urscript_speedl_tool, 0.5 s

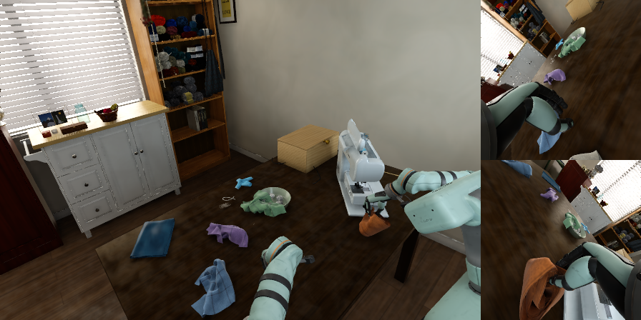R 465 724 825, 0 100 0, -84 0 54, 6, tips 12 28 105, 19 45 106, 4 48 105. L 39 693 554, 0 100 0, 38 0 -92, 19, tips 12 -23 104, 18 -55 106, 3 -55 105. Base. Camera 845, -4 47 88, 100 8 0

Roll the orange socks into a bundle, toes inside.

speedl(in_tool([-0.011, -0.009, 0.048, -0.06, 0.00, -0.06]), a=5) # right
rq_move(254) # right
set_thumb([0.000, 0.000, 0.000]) # right
set_index([0.000, 0.000, 0.000]) # right
set_middle([0.000, 0.000, 0.000]) # right
speedl(in_tool([0.000, 0.000, 0.000, 0.00, 0.00, 0.00]), a=5) # left
rq_move(195) # left
set_thumb([0.000, 0.000, 0.000]) # left
set_index([0.000, 0.000, 0.000]) # left
set_middle([0.000, 0.000, 0.000]) # left
set_base([0.000, 0.000, 0.000])
